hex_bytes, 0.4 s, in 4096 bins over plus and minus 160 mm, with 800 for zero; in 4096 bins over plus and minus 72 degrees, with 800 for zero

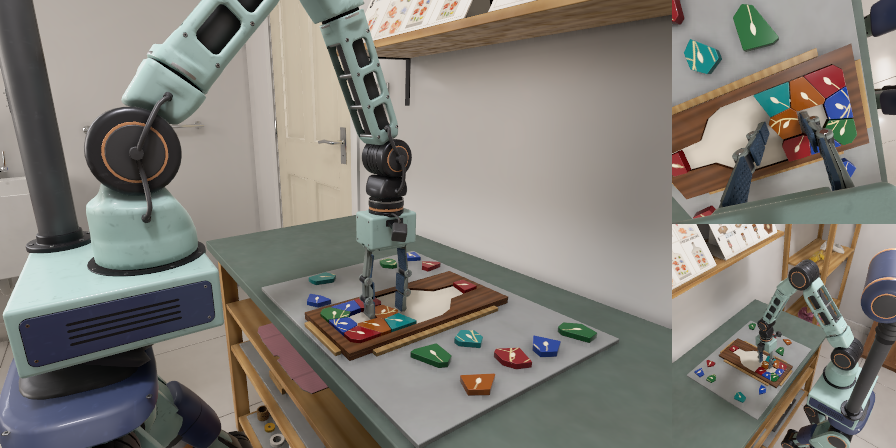R 86 371 739, 0 100 -1, -91 0 -41, 57. Base. Camera 419, -1 27 96, 100 3 0

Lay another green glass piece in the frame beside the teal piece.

89373670380280075A87E800800800
